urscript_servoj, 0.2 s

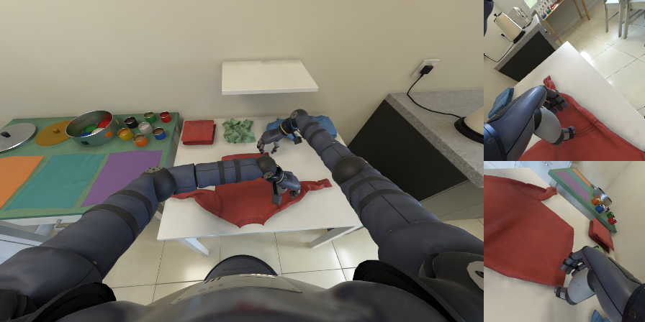R joints 56 19 -46 40 83 -75 -82, 636 -170 45, 0 0 -100, 7 100 0, 31, tips 15 24 124, 21 70 125, 4 70 125, -13 71 122, -28 73 110. L joints 57 0 -89 80 63 -48 -8, 398 -203 50, 0 0 -100, -4 100 0, 41, tips 15 -19 125, 21 -75 125, 4 -75 126, -12 -75 122, -28 -78 109. Torso joints 739. Base. Camera 124 -5 662, 60 -4 -80, -7 -100 0
servoj([0.9722, 0.3290, -0.7975, 0.6977, 1.4495, -1.3157, -1.4342]) # right
rq_move(172) # right
set_thumb([0.015, 0.024, 0.124]) # right
set_index([0.021, 0.070, 0.125]) # right
set_middle([0.004, 0.070, 0.125]) # right
set_ring([-0.013, 0.071, 0.122]) # right
set_little([-0.028, 0.073, 0.110]) # right
servoj([0.9979, 0.0003, -1.5607, 1.4028, 1.0912, -0.8448, -0.1451]) # left
rq_move(145) # left
set_thumb([0.015, -0.019, 0.125]) # left
set_index([0.021, -0.075, 0.125]) # left
set_middle([0.004, -0.075, 0.126]) # left
set_ring([-0.012, -0.075, 0.122]) # left
set_little([-0.028, -0.078, 0.109]) # left
set_torso([0.739])
set_base([0.000, 0.000, 0.0000])

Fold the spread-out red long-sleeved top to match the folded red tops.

servoj([0.9735, 0.3036, -0.7959, 0.6432, 1.4462, -1.2978, -1.4694]) # right
rq_move(173) # right
set_ring([-0.013, 0.070, 0.122]) # right
servoj([0.9788, -0.0213, -1.5705, 1.3629, 1.0805, -0.8262, -0.1582]) # left
set_thumb([0.015, -0.018, 0.125]) # left
set_index([0.021, -0.075, 0.126]) # left
set_little([-0.028, -0.077, 0.110]) # left
set_base([0.000, 0.000, 0.0005])
